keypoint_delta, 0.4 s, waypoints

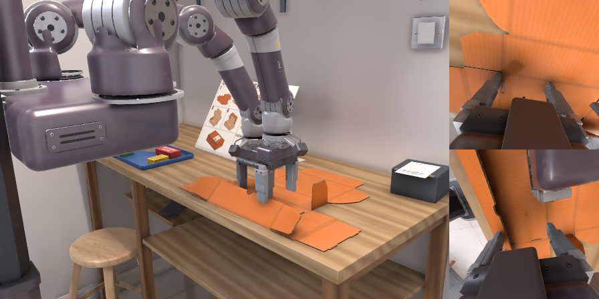R 119 373 955, 1 100 3, 77 -2 64, 92. L 73 413 1081, 0 100 0, 64 0 -77, 94. Base. Camera 428, -1 26 96, 100 3 0

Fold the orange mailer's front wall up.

R453467456530500521478500478 L499510499499502499494498506 B500500500
